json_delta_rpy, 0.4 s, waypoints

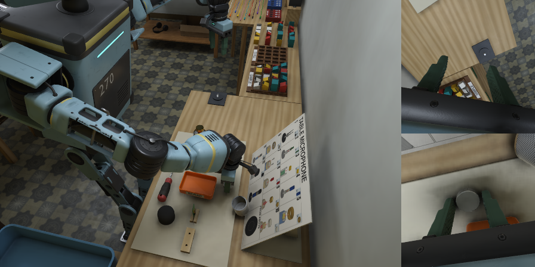R 529 -101 23, 0 -3 -100, 4 -100 3, 43. L 399 305 366, 2 0 -100, -77 63 -1, 62. Base. Camera 582 -687 889, -18 68 -71, 97 24 -2

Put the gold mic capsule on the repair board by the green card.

{"right": {"position": {"x": -0.2, "y": 0.9, "z": 6.9}, "rotation": {"roll": 0.0, "pitch": 0.0, "yaw": -0.1}, "grip": 0.44}, "left": {"position": {"x": 0.2, "y": 0.0, "z": -0.1}}, "base": {"forward": -0.2, "left": 0.2, "turn_left": 0.0}}
